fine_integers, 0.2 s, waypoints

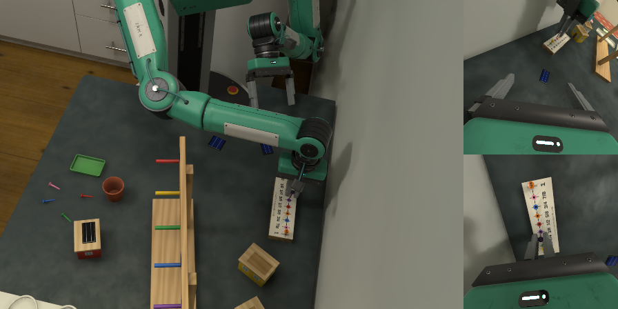R 717 -10 62, 4 -6 -100, -50 -86 3, 11. L 454 50 91, 80 -12 -59, 3 -97 23, 110. Camera 1279 -522 1207, -51 29 -81, 37 92 10
71702,-987,6222,29869,-8074,894,1065,45443,5028,9053,26322,1877,13111,11000

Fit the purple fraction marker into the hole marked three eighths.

71727,-1025,6206,29840,-8061,806,0,45457,5031,9043,26324,1876,13112,11000
